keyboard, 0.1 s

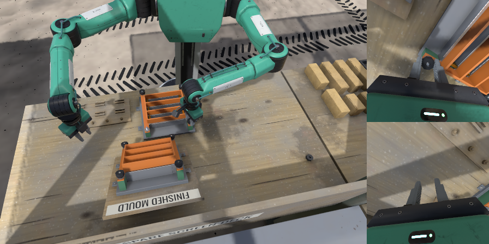R -405 837 464, 1 100 0, 56 0 83, 31. L 44 873 566, 0 100 0, -55 0 83, 27. Base. Camera 953, 1 84 54, 100 -1 0

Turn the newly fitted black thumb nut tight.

L> z10
